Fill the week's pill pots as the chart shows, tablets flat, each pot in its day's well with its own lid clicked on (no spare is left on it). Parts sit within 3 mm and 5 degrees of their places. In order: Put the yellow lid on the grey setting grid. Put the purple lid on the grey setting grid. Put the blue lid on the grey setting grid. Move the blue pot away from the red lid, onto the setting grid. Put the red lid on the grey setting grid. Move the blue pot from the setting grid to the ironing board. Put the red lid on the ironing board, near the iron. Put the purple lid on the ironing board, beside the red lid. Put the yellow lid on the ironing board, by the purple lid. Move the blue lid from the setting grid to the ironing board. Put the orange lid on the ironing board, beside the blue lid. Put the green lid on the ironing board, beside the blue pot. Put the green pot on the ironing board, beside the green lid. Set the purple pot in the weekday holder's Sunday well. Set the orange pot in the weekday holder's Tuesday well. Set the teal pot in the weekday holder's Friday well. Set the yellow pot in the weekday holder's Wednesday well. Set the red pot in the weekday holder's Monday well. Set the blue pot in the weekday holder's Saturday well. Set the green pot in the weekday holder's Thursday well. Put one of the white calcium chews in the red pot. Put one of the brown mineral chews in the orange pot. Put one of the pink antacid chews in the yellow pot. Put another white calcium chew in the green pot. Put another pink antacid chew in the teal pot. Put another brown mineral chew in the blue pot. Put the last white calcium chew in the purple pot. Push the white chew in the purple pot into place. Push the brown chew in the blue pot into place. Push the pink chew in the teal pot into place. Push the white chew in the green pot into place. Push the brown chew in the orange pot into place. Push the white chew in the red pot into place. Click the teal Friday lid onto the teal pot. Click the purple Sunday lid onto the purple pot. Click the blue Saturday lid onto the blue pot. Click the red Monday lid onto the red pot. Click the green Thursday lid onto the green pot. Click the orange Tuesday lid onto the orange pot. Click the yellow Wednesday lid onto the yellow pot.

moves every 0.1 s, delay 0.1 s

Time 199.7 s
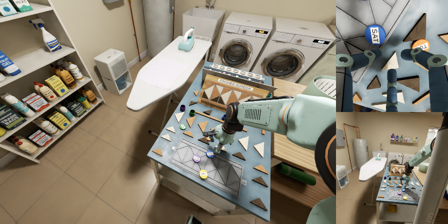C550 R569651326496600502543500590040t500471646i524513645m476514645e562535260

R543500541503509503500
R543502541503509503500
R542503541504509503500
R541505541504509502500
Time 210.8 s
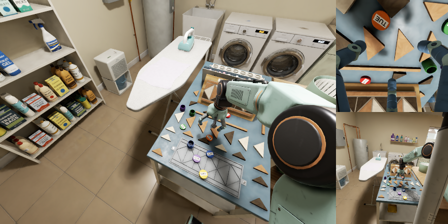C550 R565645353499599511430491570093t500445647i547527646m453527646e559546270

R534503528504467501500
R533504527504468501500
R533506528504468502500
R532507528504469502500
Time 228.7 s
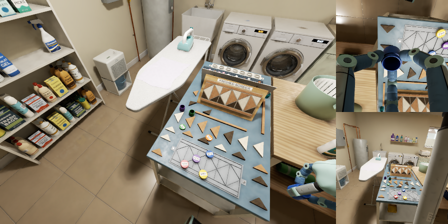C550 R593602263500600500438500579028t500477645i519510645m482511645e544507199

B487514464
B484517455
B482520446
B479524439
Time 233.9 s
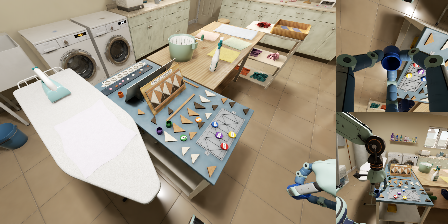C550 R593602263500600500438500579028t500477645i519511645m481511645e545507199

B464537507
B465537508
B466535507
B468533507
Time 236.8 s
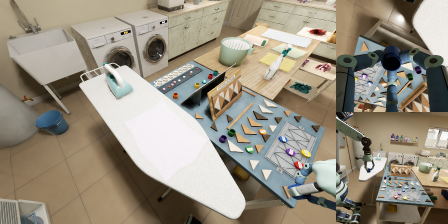C550 R593601263500600500438500579028t500477645i519511645m481511645e545507199

B514536521
B514536520
B514536520
B513534520
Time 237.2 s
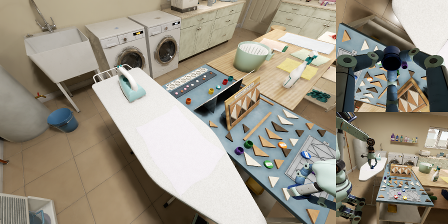C550 R593601263500600500438500579028t500477645i519511645m481511645e545507199

B512532518
B511529517
B510525515
B508522512
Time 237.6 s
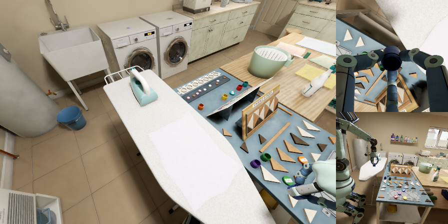C550 R593601263500600500438500579028t500477645i519511645m481511645e545507198

B507518510
B505513507
B503508505
hold
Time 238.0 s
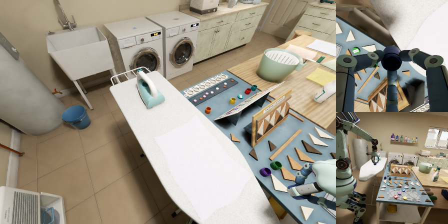C550 R593601263500600500438500579028t500477645i519511645m481511645e545507198

hold
hold
hold
hold
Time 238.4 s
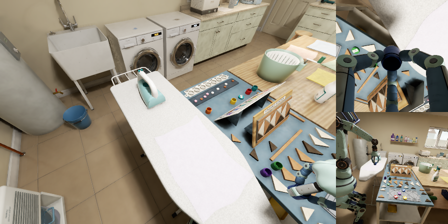C550 R593601263500600500438500579028t500477645i519511645m481511645e545507199

R499491501
R498483504
R492483516500499500500
R485487530500497500500
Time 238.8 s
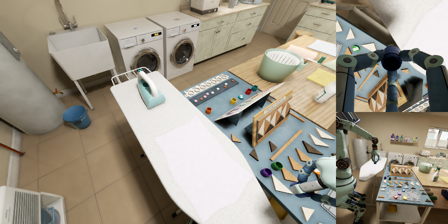C550 R592596267500600500438500578028t500477645i519511645m481511645e545507198

R478493543500496500500
R473498552500496500500
R471502555500495501500
R471505555501495501500
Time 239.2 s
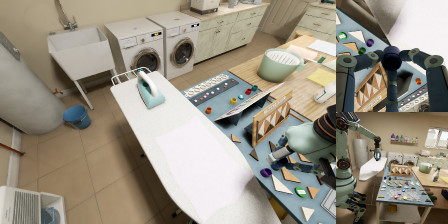C550 R581594287501600499433501574028t500477645i519511645m481511645e553509209

R471507555501496501500
R472508555501496500500
R472510555501495500500
R471512554501495501500
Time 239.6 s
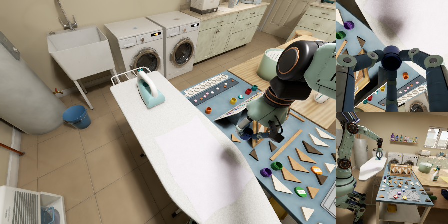C550 R568597312501600499428501569028t500477645i519511645m481511645e555514229

R471515555501495501500
R472516555501496501500i468484478m531480477
R473518554501496500500
R473520554501495500500
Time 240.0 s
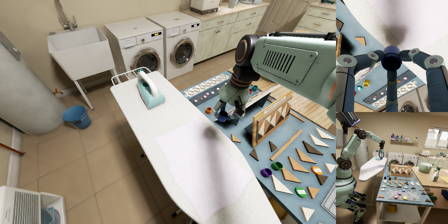C550 R555604336501600499423501564028t500477645i518511645m481510645e553526251

R474523551501495501500
R474527551501496501500
R475532549501496500500
R477536545502496500500
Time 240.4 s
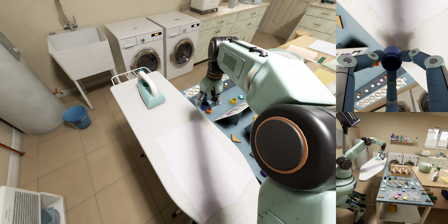C550 R544615358500600499419501559028t500477645i518511645m481510645e546547272

R483540535502497500500
R489542524501498500500
R495535513
R499523505t500520490i475486485m525485484
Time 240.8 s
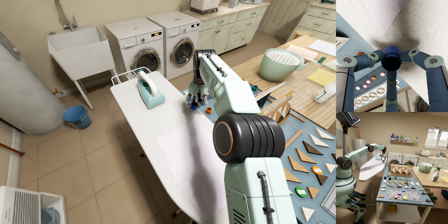C550 R538631369500600499417501556028t500477645i518511645m481510645e542565282

R501511501t500507497i491495496m509495496
Rt500499500i501500500m499500500
R500501500t500497500i502502500m498501500
Rt500496500i503502500m496502500
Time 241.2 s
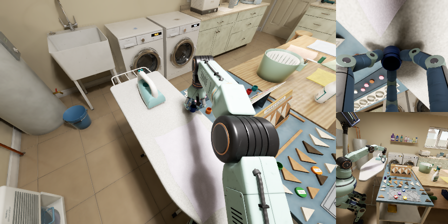C550 R538634369500600500417500556033t500474645i521512645m479512645e542566283

Rt500493501i506504501m494504501
Ri506503501m494504501
Rt500497501
Ri503501501
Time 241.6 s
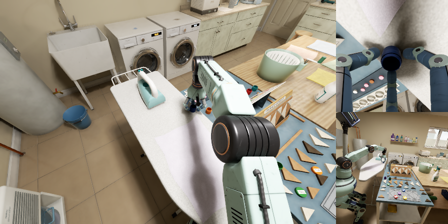C550 R538634369500600500417500556047t500468647i527515646m473516646e542566283

hold
hold
R500489500
R501480498
R507479489
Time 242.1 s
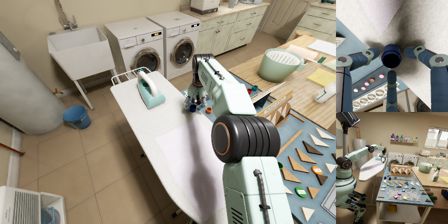C550 R538630369500600500417500556048t500468647i528516647m472516646e542564282

R515484477
R528488466500501500500
R539491459500503500500
R545495458500504500500
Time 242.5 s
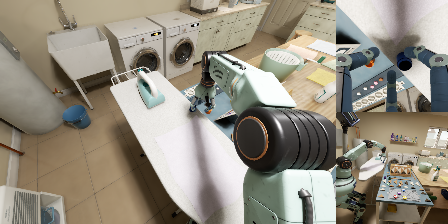C550 R550624355500600501418500558048t500468647i528516647m472516646e550544270

R547498459499505500500
R548500461499505500500
R548501462499505500500
R548502461499506500500
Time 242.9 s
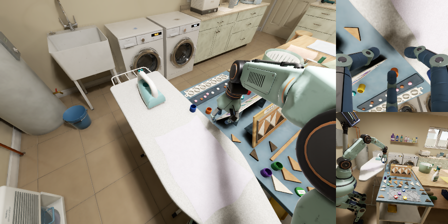C550 R571624337500600501423499564048t500468647i528516647m472516646e559531257

R548503462499506500500
R549504463499506499500
R548505464499506499500
R549505463499506500500
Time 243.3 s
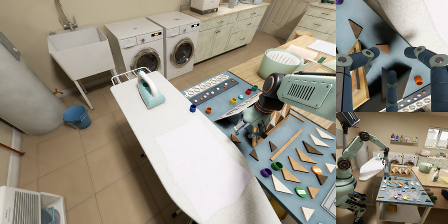C550 R593626320500600500429500571048t500468647i528516647m472516646e566526247

R549505464500506500500
R549506464500506499500
R549507464499507499500
R550508463499507499500
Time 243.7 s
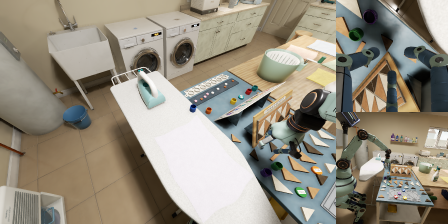C550 R615629304500600500437500577048t500468647i528516647m472516646e573525241

R549508464500506500500
R550508464500506500500
R549508465499507499500
R549510464499507499500
